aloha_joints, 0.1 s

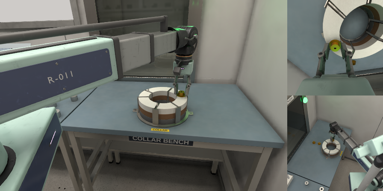R joints -33 91 103 103 0 -91 159, 607 365 862, 0 0 -100, -81 59 0, 34. Torso joints 585. Base. Camera 311 -239 1174, 18 88 -45, 97 -22 -4
[-0.581, 1.594, 0.103, 0.103, -0.001, -1.592, 2.781, 0.36, 0.585, 0.000, 0.000, 0.000]

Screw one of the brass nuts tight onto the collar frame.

[-0.580, 1.594, 0.103, 0.103, 0.000, -1.592, 2.091, 0.42, 0.585, 0.000, 0.000, 0.000]
